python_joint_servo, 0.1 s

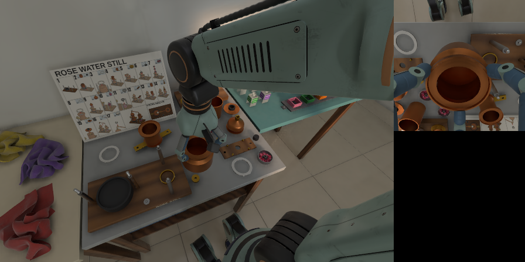R joints -7 -18 125 -2 62 -42, 274 29 227, 1 0 -100, 65 76 0, 80, tips 0 -49 146, 41 24 146, -41 25 146. Torso joints 184. Base. Camera 42 170 627, 53 -33 -78, -52 -85 0
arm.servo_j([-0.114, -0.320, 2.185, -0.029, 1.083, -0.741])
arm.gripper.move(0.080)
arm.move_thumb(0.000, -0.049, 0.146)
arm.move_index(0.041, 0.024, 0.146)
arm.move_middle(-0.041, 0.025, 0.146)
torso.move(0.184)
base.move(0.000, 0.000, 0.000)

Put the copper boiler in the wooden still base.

arm.servo_j([-0.280, -0.259, 2.099, -0.055, 1.115, -0.568])
arm.gripper.move(0.065)
arm.move_thumb(0.000, -0.026, 0.142)
arm.move_index(0.012, 0.007, 0.137)
arm.move_middle(-0.012, 0.007, 0.137)
